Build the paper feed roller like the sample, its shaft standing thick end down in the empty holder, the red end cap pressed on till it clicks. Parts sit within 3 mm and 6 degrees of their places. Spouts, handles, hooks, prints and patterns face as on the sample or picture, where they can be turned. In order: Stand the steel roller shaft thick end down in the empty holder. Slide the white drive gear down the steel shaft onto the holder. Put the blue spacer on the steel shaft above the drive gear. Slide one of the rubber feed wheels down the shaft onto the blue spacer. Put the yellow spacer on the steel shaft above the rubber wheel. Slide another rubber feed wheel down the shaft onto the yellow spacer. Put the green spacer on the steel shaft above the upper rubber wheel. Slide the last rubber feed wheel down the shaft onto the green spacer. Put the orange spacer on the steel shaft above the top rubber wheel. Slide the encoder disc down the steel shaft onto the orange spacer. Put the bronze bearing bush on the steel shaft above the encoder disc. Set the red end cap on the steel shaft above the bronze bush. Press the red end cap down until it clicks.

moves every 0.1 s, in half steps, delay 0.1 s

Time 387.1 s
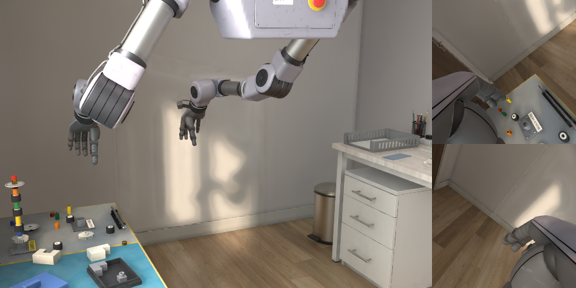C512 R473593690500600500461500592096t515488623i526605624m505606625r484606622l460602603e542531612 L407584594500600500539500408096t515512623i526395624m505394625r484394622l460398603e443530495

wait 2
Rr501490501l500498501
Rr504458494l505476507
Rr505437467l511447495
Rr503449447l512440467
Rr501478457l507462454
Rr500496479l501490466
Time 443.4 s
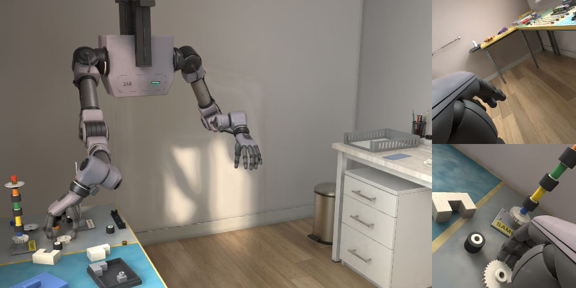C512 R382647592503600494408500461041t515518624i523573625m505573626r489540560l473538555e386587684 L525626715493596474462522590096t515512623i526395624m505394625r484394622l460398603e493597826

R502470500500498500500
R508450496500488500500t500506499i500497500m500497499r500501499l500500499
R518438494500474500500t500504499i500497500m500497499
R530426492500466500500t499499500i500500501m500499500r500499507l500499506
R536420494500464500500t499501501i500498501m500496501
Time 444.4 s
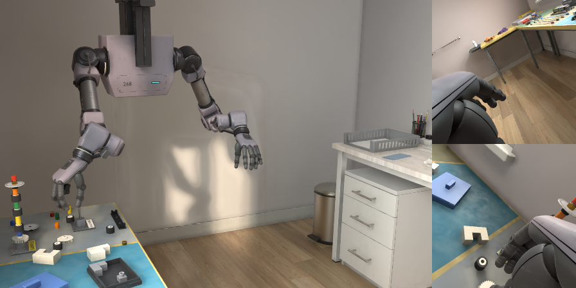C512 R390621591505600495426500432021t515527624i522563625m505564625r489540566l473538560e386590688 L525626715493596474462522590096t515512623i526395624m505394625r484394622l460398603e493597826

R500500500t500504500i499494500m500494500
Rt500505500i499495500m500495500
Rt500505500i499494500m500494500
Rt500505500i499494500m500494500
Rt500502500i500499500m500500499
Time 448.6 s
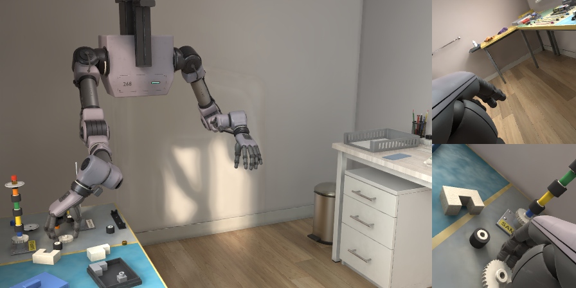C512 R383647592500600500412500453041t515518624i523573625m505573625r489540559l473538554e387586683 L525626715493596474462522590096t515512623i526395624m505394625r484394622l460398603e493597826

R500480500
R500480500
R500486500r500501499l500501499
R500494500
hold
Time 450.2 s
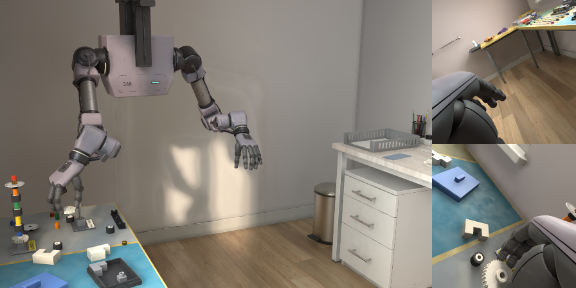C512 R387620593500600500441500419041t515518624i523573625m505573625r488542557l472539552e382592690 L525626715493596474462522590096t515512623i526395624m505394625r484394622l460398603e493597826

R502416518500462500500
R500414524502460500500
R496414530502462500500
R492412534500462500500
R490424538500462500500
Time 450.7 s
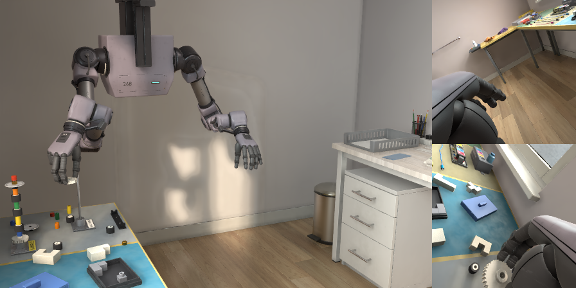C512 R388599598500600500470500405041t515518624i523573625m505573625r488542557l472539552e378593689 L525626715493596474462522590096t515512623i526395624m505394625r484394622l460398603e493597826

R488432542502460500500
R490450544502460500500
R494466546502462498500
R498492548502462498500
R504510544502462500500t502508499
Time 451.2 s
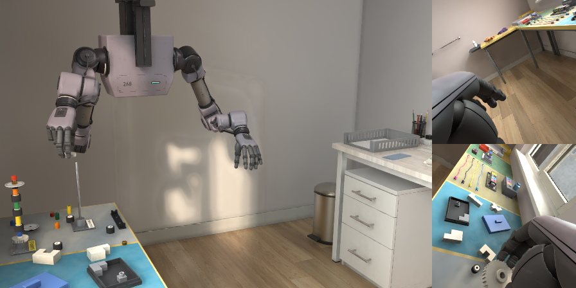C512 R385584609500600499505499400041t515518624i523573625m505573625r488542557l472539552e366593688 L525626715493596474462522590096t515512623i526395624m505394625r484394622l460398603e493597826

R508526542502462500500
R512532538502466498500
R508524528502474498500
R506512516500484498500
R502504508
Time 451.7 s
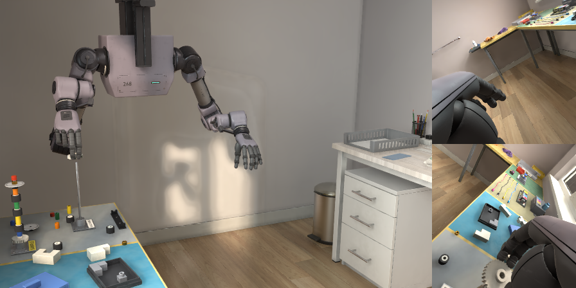C512 R387589620500600500537500407040t516518625i523573625m505573625r488542557l472539552e353597695 L525626715493596474462522590096t515512623i526395624m505394625r484394622l460398603e493597826

R502502502500498500500
Rt499507499m500496499
hold
hold
R498504500
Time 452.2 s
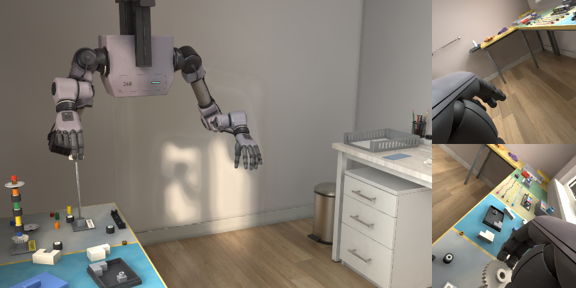C512 R388589620500600500539500408040t515518624i523573625m505573625r488542557l472539552e352597695 L525626715493596474462522590096t515512623i526395624m505394625r484394622l460398603e493597826

R498510500
R500514500
R500514500500500502500
R500512500
R500510500
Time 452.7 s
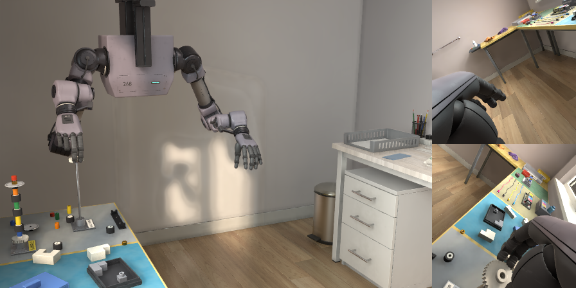C512 R387592620499600500539500408041t515518624i523573625m505573625r488542557l472539552e352597697 L525626715493596474462522590096t515512623i526395624m505394625r484394622l460398603e493597826

hold
hold
hold
R500502500t501504500i500498500m500498500
R500504500t501500500i500499500m500499500
Rt500499500i500501500m500501500
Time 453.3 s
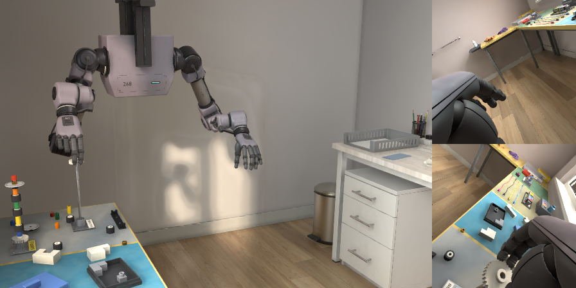C512 R387593620499600500539500408042t515517625i523574625m505573625r488542557l472539552e352598698 L525626715493596474462522590096t515512623i526395624m505394625r484394622l460398603e493597826

Ri500501500
Rt499499500i500502500m500502500
R500498500
R500492500t500495500i500505500m500505500
R500486500500500498500t500496500i501506500m500506500r500499504l500499503
R498480500502500494500r500498506l500499505
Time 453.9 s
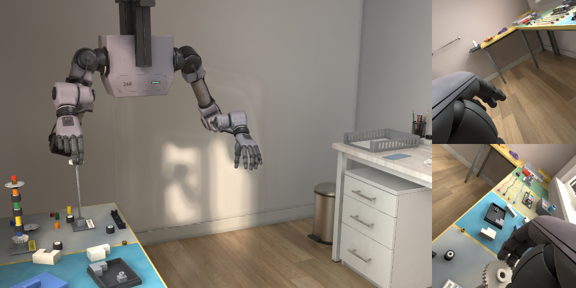C512 R387593620499600500539500408047t514515625i523576625m505576625r488542557l472539552e352598697 L525626715493596474462522590096t515512623i526395624m505394625r484394622l460398603e493597826

R498480500504500492500t500504500i500497500m500497500r500498508l500498507
R498488500t500508500i499492500m500492500
R500498500t500511500i499489500m500489500r500500503
Rt500511500i499490500m500493500
Rt500504500i500495500m500495500
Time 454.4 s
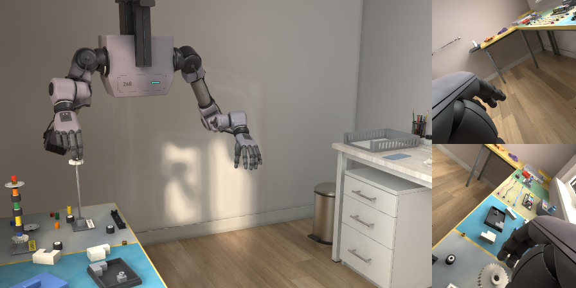C512 R387590620503600501539500408036t515521625i523571625m505571625r489540566l473537560e348596695 L525626715493596474462522590096t515512623i526395624m505394625r484394622l460398603e493597826

Rt500504500i500497500m500496500
Rt501502499m500498500
Rt501507498i500496499m500497499r500501498l500500498
Rt500501500i500499500m500499500r500500501l500501500
Rt500503500i500499500m500498500r500500499l500500499
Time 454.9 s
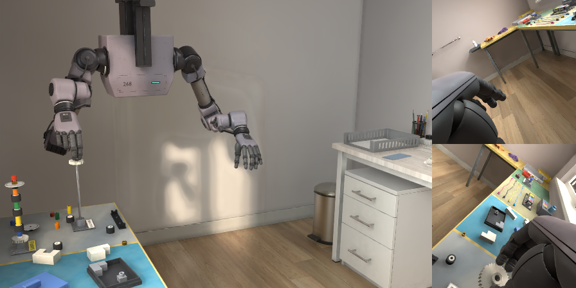C512 R387590620503600501539500408024t515527624i522566625m505567625r489540565l473537559e348596695 L525626715493596474462522590096t515512623i526395624m505394625r484394622l460398603e493597826

Rt500504499i500498499m500498499r500500497l500500498
Rt500499500i500500501m500501500r500500501l500500501
Ri500501501r500500502l500500501
hold
hold
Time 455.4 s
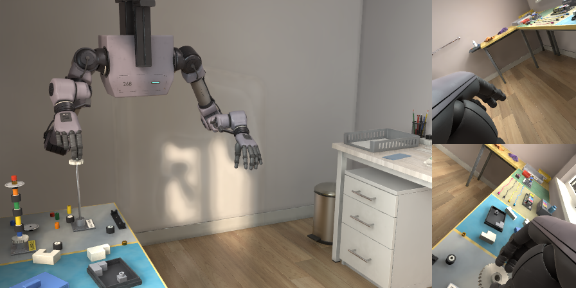C512 R387590620503600501539500408024t515527624i522566626m505566625r489540566l473537559e348596695 L525626715493596474462522590096t515512623i526395624m505394625r484394622l460398603e493597826

hold
hold
hold
R498500500
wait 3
R500506502500500498500
R500514502500500496500
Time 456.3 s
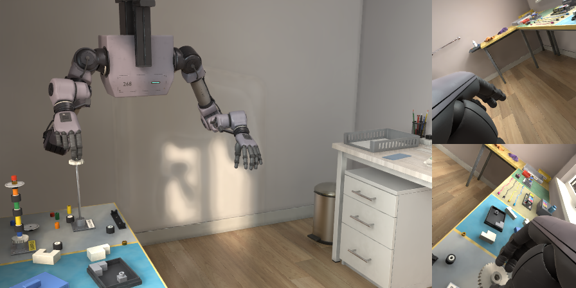C512 R387590620503600502539500408024t515527624i522566626m505566625r489540566l473537559e348596695 L525626715493596474462522590096t515512623i526395624m505394625r484394622l460398603e493597826

R500520502
R500522502
R500522502
R500522502i500501499
R500516502
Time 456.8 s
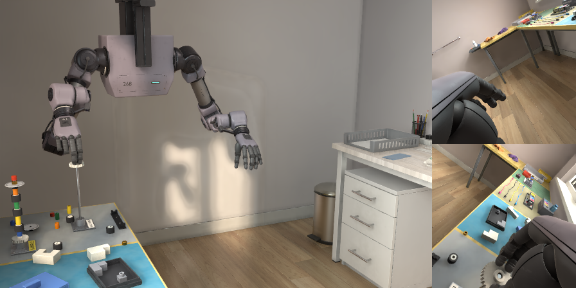C512 R387594621505600501539499408024t515527624i522566626m505566625r489540566l473537559e346597699 L525626715493596474462522590096t515512623i526395624m505394625r484394622l460398603e493597826

Rt500500501
Rm500500501
Rt500503500m500499500
R500500500t501508498i500497500m500497499r500500498l500500498
R500496500502500496500t500507498r500500497
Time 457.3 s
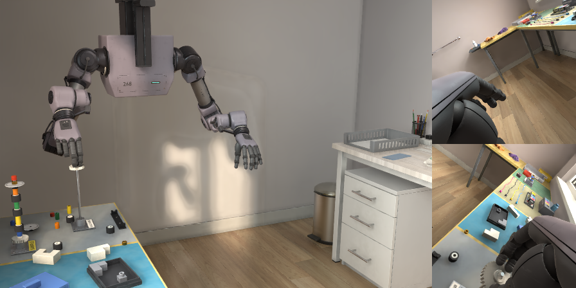C512 R387596621505600501539499408023t515528625i522567625m505566625r489540566l473537559e346597699 L525626715493596474462522590096t515512623i526395624m505394625r484394622l460398603e493597826

R498492500502500492500t500503499m500499500l500500497
R496494498502500482500t500499500i500499500r500500497
R496496498502498472500t500494501i500502500m500503501r500500503l500500502
R496500500502498466500r500500503l500500503
R496500500504498464500
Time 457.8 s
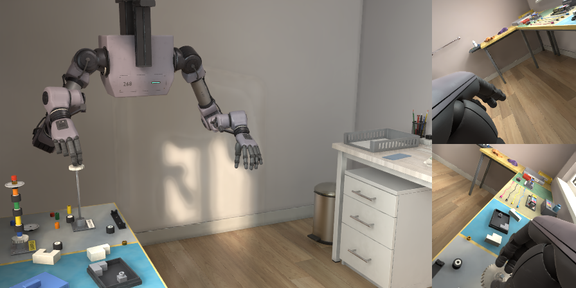C512 R387595621517599503539496408018t515531623i522564625m505565625r489540563l473537557e333593700 L525626715493596474462522590096t515512623i526395624m505394625r484394622l460398603e493597826

R498502500504498466500
R498504500504498472500
R498514500502500482500
R498522500500500492500
R500534502
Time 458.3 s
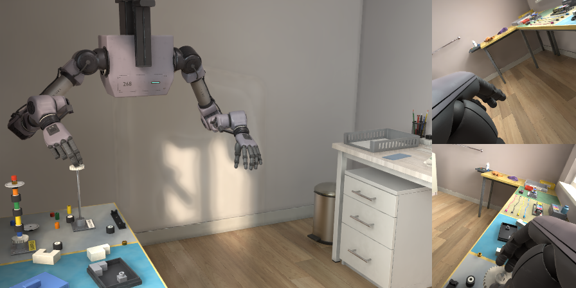C512 R387595621540591506539489409023t515528624i522566625m505566625r489540566l473537559e313581704 L524626715493596474462522590096t515512623i526395624m505394625r484394622l460398603e493597826

R502546502
R500558502
R500566500t499499501
R500570500
R500574502
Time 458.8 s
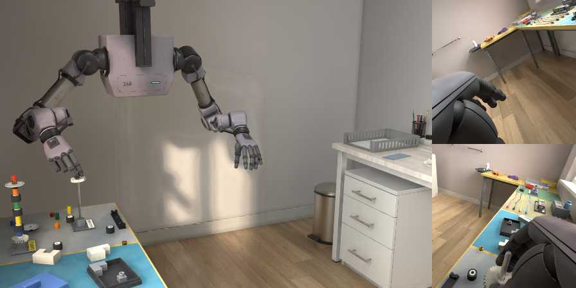C512 R387608621542591506539488409023t516528624i522566625m505566625r489540566l473538559e318589709 L525626715493596474462522590096t515512623i526395624m505394625r484394622l460398603e493597826

R500574502
R500574502t499499500m500500501
R500572502
R500574502
R500570502t499499500
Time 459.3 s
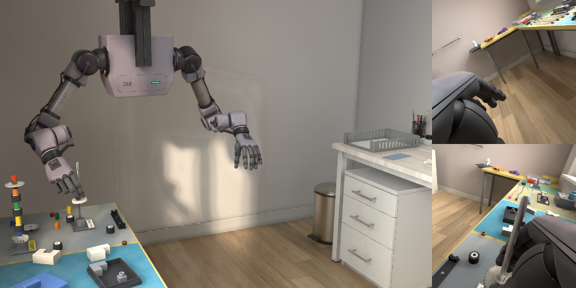C512 R387625621542591506539488409023t515528625i522566625m505566625r489540566l473538559e324595714 L525626715493596474462522590096t515512623i526395624m505394625r484394622l460398603e493597826

R500566502
R502550502
R502532502
R502522502m500501500
R500516502
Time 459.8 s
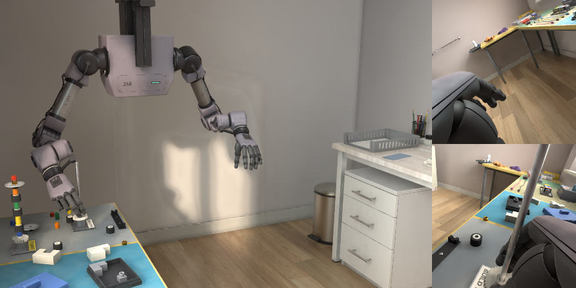C512 R387638621542591506539488409023t515527625i522566625m505566625r489540566l473538559e330599717 L525626715493596474462522590096t515512623i526395624m505394625r484394622l460398603e493597826

R500516504t498498500
Rt497498500m500502501
hold
Rt496498500
R500514504t496495500i500503500m500505501
R496504504
R488490500t495494500m500506501
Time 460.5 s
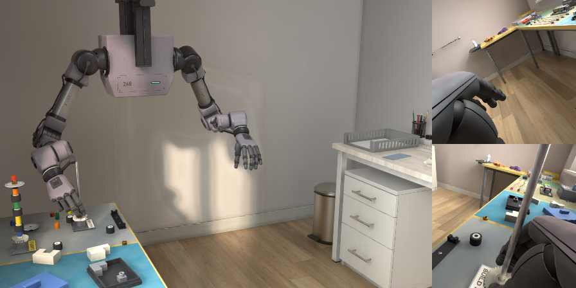C512 R387638620542591506539488409024t516527624i522567625m505566625r489540566l473538559e330599716 L525626715493596474462522590096t515512623i526395624m505394625r484394622l460398603e493597826

R470470492502498500500t496494501m500504501
R450456484502498500500t500499501m500500501
R426468477504498500500t502502501m500498500
R410488481506496502500t503503500
R400500491506498502500
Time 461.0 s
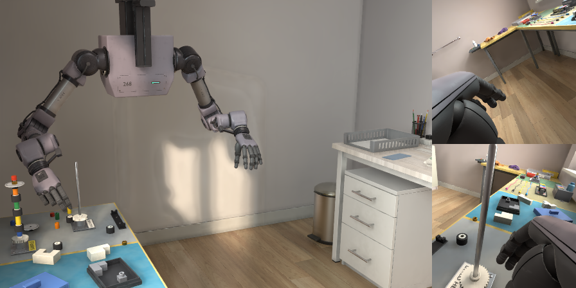C512 R372631617541591510541492409030t514524625i522569625m505570626r489540566l473538559e314587711 L525626715493596474462522590096t515512623i526395624m505394625r484394622l460398603e493597826

R398504505506498502500
R398508515506500502500
R398510517504500504500
R400512513504502504500
R402514511
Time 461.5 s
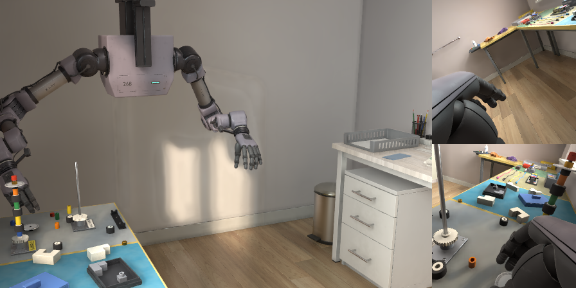C512 R345633620538591514541497409029t515525624i522569625m505569626r489540566l473538559e296564710 L525626715493596474462522590096t515512623i526395624m505394625r484394622l460398603e493597826

R406514507502502502500
R416514505502502504500
R438514504504502504500
R462512504
R484508502
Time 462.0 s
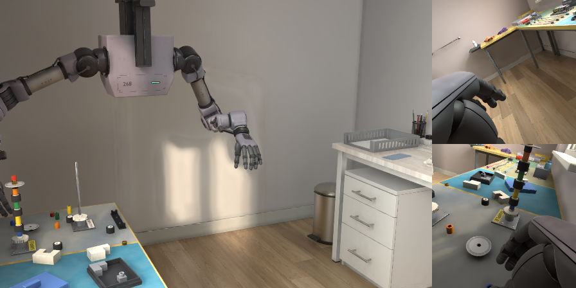C512 R326637621536592515539499408029t515525624i522569625m505569626r489540566l473537559e293556708 L525626715493596474462522590096t515512623i526395624m505394625r484394622l460398603e493597826

hold
hold
hold
R504508502t500502500i500499501m500498500
R508518504t500504499i500499500m500497499r500500499
R512528504t500501500i500500501m500498499r500500501
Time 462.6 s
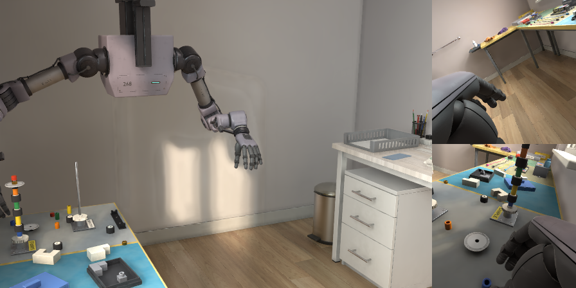C512 R326638622536592515539500408028t515526624i522569625m505568626r489540566l473537559e294559709 L525626715493596474462522590096t515512623i526395624m505394625r484394622l460398603e493597826

R514532506i500499500
R512528504r500500501
R508522504t500501500i500497499m500499500
R506516502t500505500i499494500m500496501
R504514502
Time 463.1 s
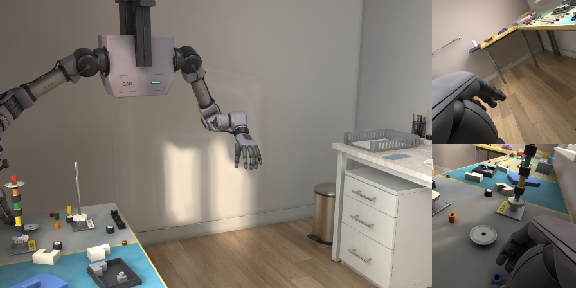C512 R328645623536592515540500408026t515526624i522567625m505567625r489540567l473537559e297566710 L525626715493596474462522590096t515512623i526395624m505394625r484394622l460398603e493597826

Rt500505500i500496500m500495500
Rt500504500i499494500m500494500
Rt500504500i499494500m500495500
Rt500504500i499494500m500495500
Rt500504500i500495500m500494500
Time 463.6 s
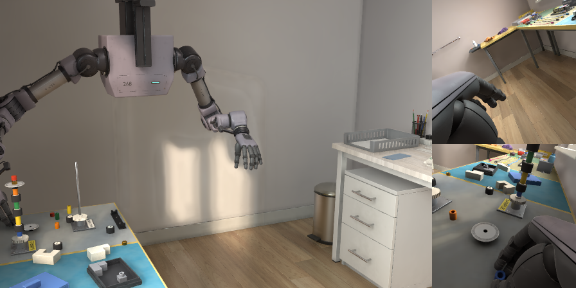C512 R329646623536592515539500408011t515533624i521559626m505559626r489540567l473538559e298567710 L525626715493596474462522590096t515512623i526395624m505394625r484394622l460398603e493597826

Rt500499500i500499500m500494500
Rt500504499i500496499m500499499r500500499
R502502502t501507498i500496498r500500497l500500498
Rt501509498i500495499m500499499
Rm500498499r500500497l500500497
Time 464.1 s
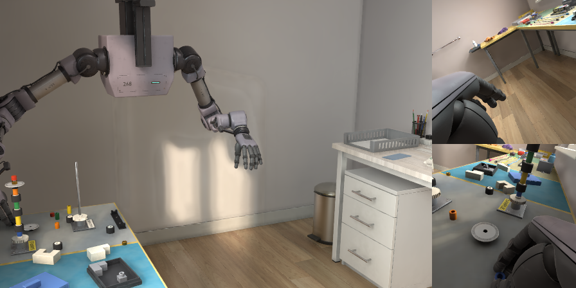C512 R329646623536592515540500408008t515533625i521556626m505556625r489540565l473538559e298567710 L525626715493596474462522590096t515512623i526395624m505394625r484394622l460398603e493597826

Rm500497499r500500497
hold
R500498500r500501498l500501499
R500486500
R502470500
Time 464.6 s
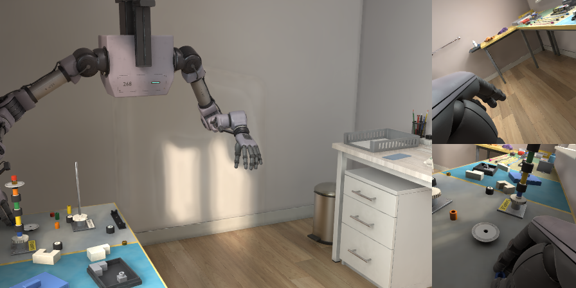C512 R329646623536592515539500408007t515534625i521556627m505556625r489541561l473538555e297566710 L525626715493596474462522590096t515512623i526395624m505394625r484394622l460398603e493597826

R516446494500496502500
R536426488498494502500
R558420482498494502500
R572428481
R584430481500500500500
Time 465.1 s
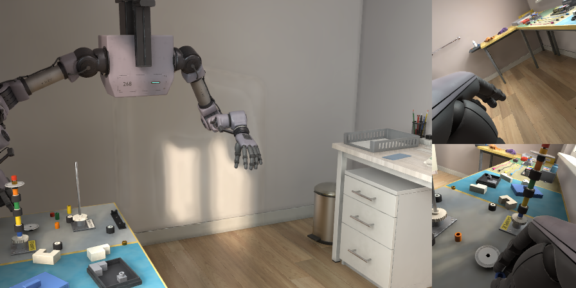C512 R336632621534593516542500409007t515534625i521556627m505556625r488541561l473538555e292555708 L524626715493596474462522590096t515512623i526395624m505394625r484394622l460398603e493597826

R586432483498504500500
R580432489498508500500
R580426495498510500500
R576424501500512500500
R574420505500516500500
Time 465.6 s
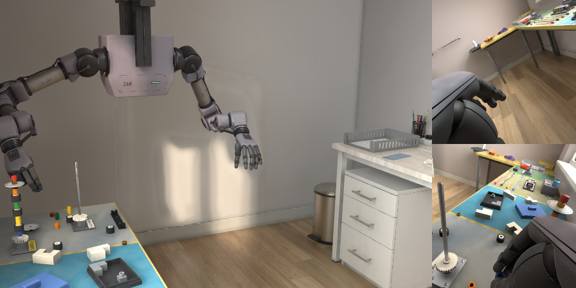C512 R359611617534593513538499407007t515534625i521556627m505556625r488541561l473538555e295558705 L525626715493596474462522590096t515512623i526395624m505394625r484394622l460398603e493597826

R570422509500518500500
R572420513498518500500
R574432513498520500500
R576444513500520500500
R562468508500516500500
